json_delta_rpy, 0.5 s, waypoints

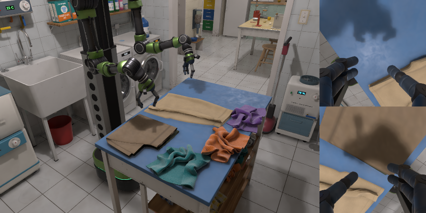R 499 -253 994, 0 -1 -100, -82 -58 0, 52, tips 0 -35 146, 12 34 147, -12 34 147. L 497 247 993, 0 0 -100, 82 -57 0, 52, tips 0 35 146, 12 -34 147, -12 -34 146. Base. Camera 1194 -1140 1638, -49 71 -51, 83 55 -3

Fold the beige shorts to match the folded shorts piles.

{"right": {"position": {"x": 2.2, "y": -1.9, "z": -1.6}, "rotation": {"roll": -0.4, "pitch": 0.1, "yaw": 0.6}, "grip": 0.42, "thumb": {"thumb_x": 0.0, "thumb_y": 0.1, "thumb_z": 0.0}, "index": {"index_x": 0.0, "index_y": 0.2, "index_z": 0.0}}, "left": {"position": {"x": 1.9, "y": -1.9, "z": -0.8}, "rotation": {"roll": -0.1, "pitch": -0.1, "yaw": -0.1}, "thumb": {"thumb_x": 0.0, "thumb_y": 0.2, "thumb_z": 0.0}, "index": {"index_x": 0.0, "index_y": -0.3, "index_z": 0.0}, "middle": {"middle_x": 0.0, "middle_y": -0.1, "middle_z": 0.0}}, "base": {"forward": -5.0, "left": 3.7, "turn_left": -1.2}}
